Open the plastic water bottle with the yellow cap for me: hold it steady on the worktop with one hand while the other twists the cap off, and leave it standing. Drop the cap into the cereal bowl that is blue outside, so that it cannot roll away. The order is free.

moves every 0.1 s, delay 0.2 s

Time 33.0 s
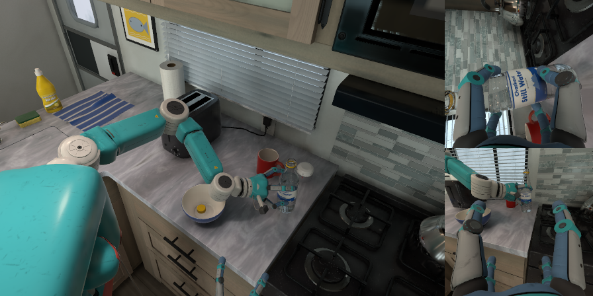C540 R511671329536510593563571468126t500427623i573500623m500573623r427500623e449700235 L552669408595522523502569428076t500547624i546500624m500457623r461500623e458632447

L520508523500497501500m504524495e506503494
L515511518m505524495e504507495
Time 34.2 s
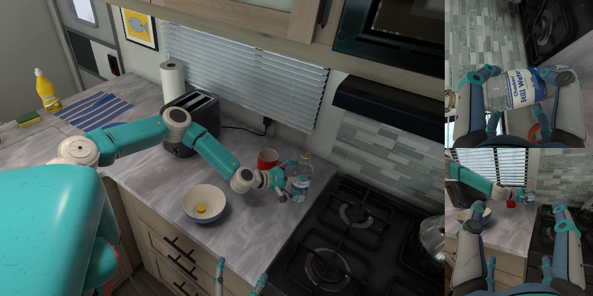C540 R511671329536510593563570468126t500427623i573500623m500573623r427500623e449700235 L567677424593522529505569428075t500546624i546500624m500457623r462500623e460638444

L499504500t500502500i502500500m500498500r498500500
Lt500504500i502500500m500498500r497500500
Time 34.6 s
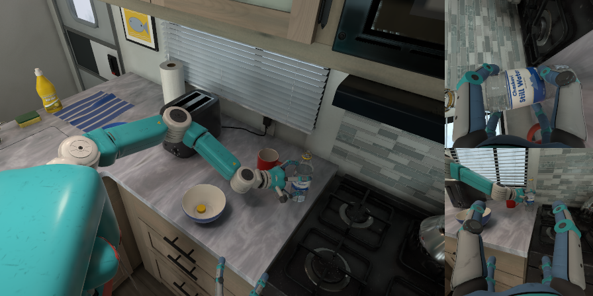C540 R511671329536510593563571468126t500427623i573500623m500573623r427500623e449700234 L567677424593523528505569428080t500548624i550500624m500454623r460500623e461638444

Lt500521499i520500499m500476499r472500500
Lt500519500i526500497m500476499r472500500
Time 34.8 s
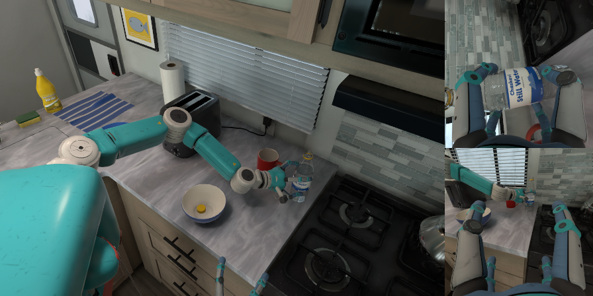C540 R511671329536510593563571468126t500427623i573500623m500573623r427500623e449700235 L567678424593524528505569427084t500550624i552500623m500453623r458500623e461638444

Li518500497m500485499
L497497500t500504499i504500499
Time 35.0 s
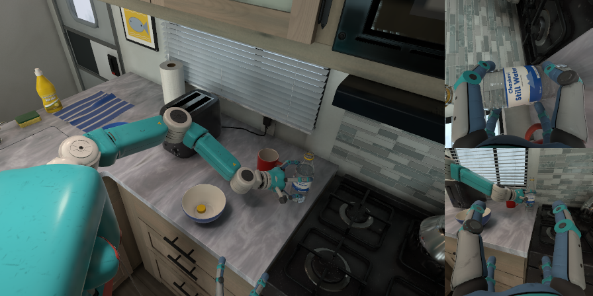C540 R511671329536510593563571468126t500427623i573500623m500573623r427500623e449700234 L567678424593524528505569428104t500560624i560500624m500442624r445500624e460638444

L486493497i496500501r499500500
L474488493
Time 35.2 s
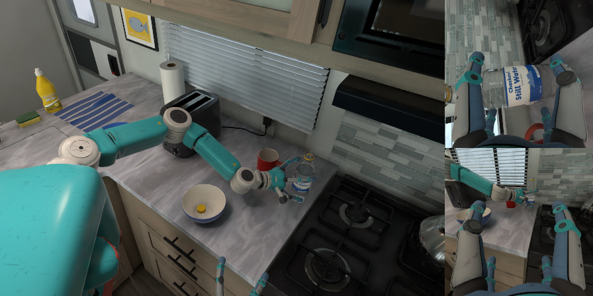C540 R511671329536510593563570468126t500427623i573500623m500573623r427500623e449700234 L567678424593524528505569428126t500571624i577500622m500428623r429500623e460638444

L465481490t500501500i498500501e485486516
L460475489e483481517
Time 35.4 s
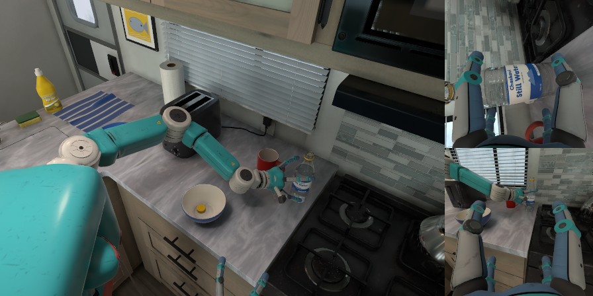C540 R512671329536510593563571468126t500427623i573500623m500573623r427500623e449700235 L565677424593524528505569428126t500572623i575500622m500427623r427500623e459638445

L461470489e483481515
Re499501502 L465468490e485481513
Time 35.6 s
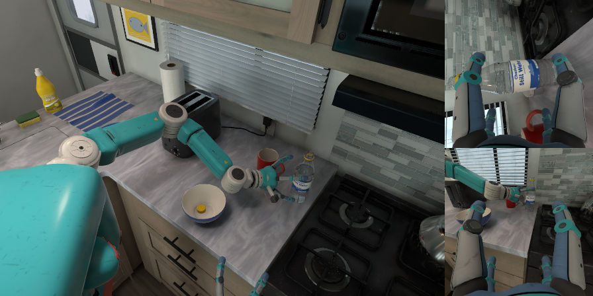C540 R511671330536510593563571468126t500427623i573500623m500573623r427500623e449700235 L557674422593523528505569428126t500572623i573500623m500427623r427500623e456635449

L470470491e487483510
L475472493e490484507
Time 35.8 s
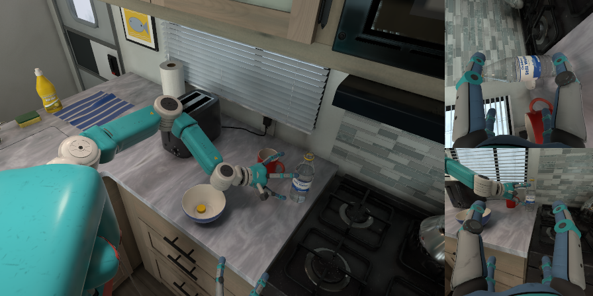C540 R511671329536510593563570468126t500427623i573500623m500573623r427500623e448700234 L549668419593523528505569427126t500573623i573500623m500427623r427500623e452631452

L480473494
L484479495
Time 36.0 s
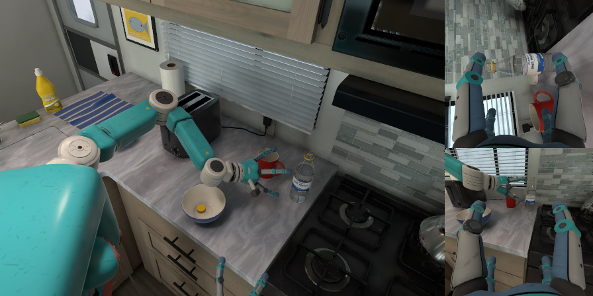C540 R511671329536510593563571468126t500427623i573500623m500573623r427500623e448700235 L542662417593524528505569427126t500573623i573500623m500427623r427500623e449627455

L491487498
hold
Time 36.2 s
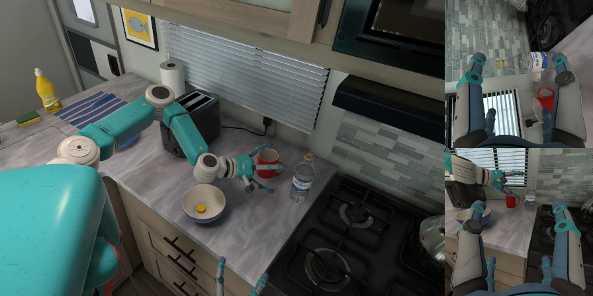C540 R511671329536510593563571468126t500427623i573500623m500573623r427500623e448700235 L538656416593523528505569428126t500573623i573500623m500427623r427500623e447623456

hold
hold
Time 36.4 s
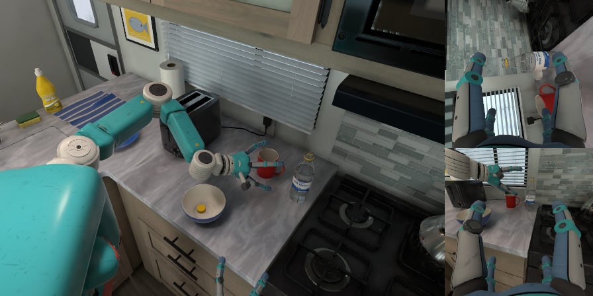C540 R511671329536510593563570468126t500427623i573500623m500573623r427500623e448700235 L535653415593523528505569427126t500573623i573500623m500427623r427500623e446622457

hold
hold
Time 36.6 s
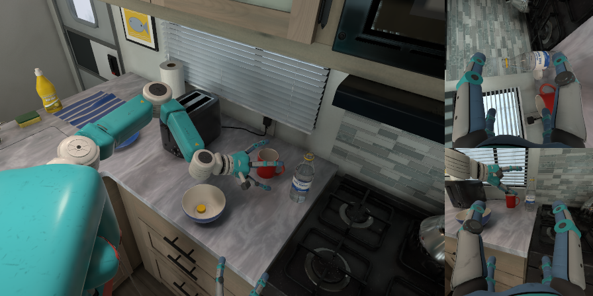C540 R511671329536510593563570468126t500427623i573500623m500573623r427500623e448700235 L536653415593523528505569427126t500573623i573500623m500427623r427500623e446622457

hold
hold
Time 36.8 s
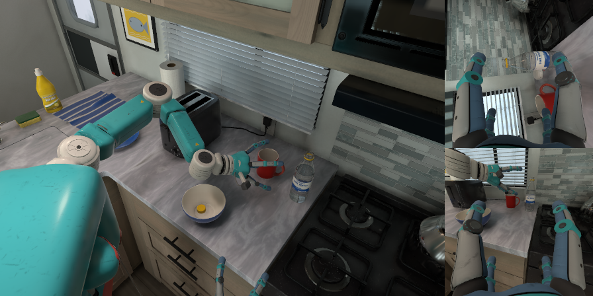C540 R511671329536510593563570468126t500427623i573500623m500573623r427500623e448700235 L536653415593523528505569427126t500573623i573500623m500427623r427500623e446622457

hold
hold
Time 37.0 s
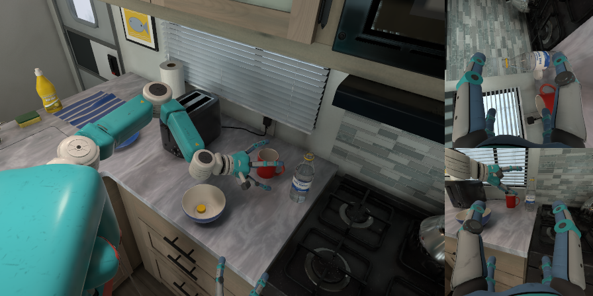C540 R511671329536510593563570468126t500427623i573500623m500573623r427500623e448700235 L536653415593523528505569427126t500573623i573500623m500427623r427500623e446622457

hold
hold
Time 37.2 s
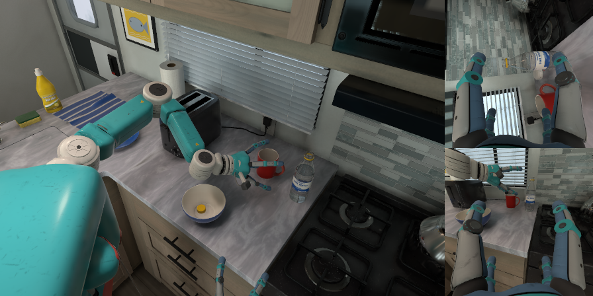C540 R511671329536510593563571468126t500427623i573500623m500573623r427500623e448700235 L536653415593523528505569427126t500573623i573500623m500427623r427500623e446622457

done
